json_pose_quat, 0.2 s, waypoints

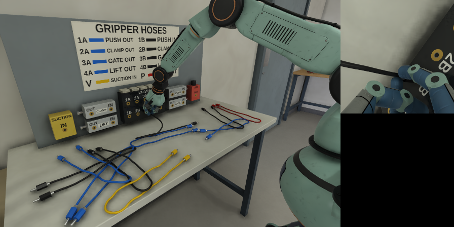R 686 115 61, 45 0 -89, 89 0 45, 17, tips 0 28 102, 9 5 147, -10 5 147. Base. Camera -55 592 413, 72 -59 -37, -64 -77 -1
{"arm": {"position": [0.686, 0.115, 0.061], "rotation": [0.165, 0.687, 0.688, 0.164], "gripper": 0.017, "thumb": [0.000, 0.028, 0.102], "index": [0.009, 0.005, 0.147], "middle": [-0.010, 0.005, 0.147]}, "base": [0.000, 0.000, 0.000]}

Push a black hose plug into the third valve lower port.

{"arm": {"gripper": 0.000, "index": [-0.003, -0.001, 0.142], "middle": [0.004, -0.001, 0.142]}}
